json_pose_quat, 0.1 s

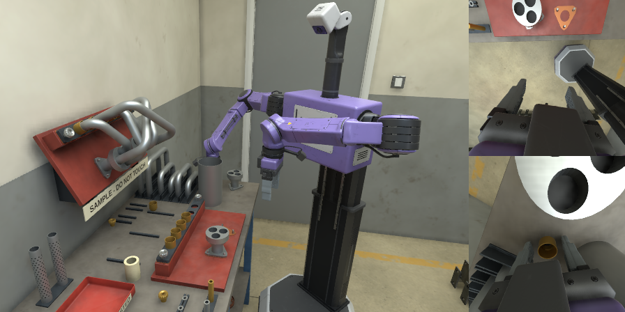R 282 -450 824, 0 0 -100, 6 100 0, 58. L 404 71 1051, 0 0 -100, -87 -50 0, 81. Base. Camera 1061 717 1523, -57 -74 -36, -79 61 2
{"right": {"position": [0.282, -0.450, 0.824], "rotation": [0.000, -0.031, -1.000, 0.000], "gripper": 0.058}, "left": {"position": [0.404, 0.071, 1.051], "rotation": [0.001, 0.866, -0.500, -0.001], "gripper": 0.081}, "base": [0.000, 0.000, 0.000]}

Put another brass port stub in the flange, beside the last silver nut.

{"right": {"position": [0.281, -0.450, 0.823], "rotation": [-0.001, -0.032, -1.000, 0.000]}}
